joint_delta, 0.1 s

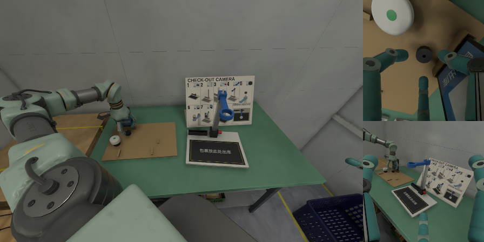R joints 45 36 -12 86 -78 91 -152, 536 -174 347, 8 99 9, 94 -4 -35, 142, tips 0 -82 147, 71 41 147, -71 41 147. L joints 96 97 -109 89 -118 91 67, 294 650 65, 0 0 -100, -21 98 0, 54, tips 0 35 147, 31 -18 146, -30 -17 147. Torso joints 354. Base. Head 41 41. Camera 88 57 596, 57 49 -66, 65 -76 0

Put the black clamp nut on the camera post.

Rt500500500m500500500 L492490483488519471506486t500491497i489506497m511507496 B500500500 E500500
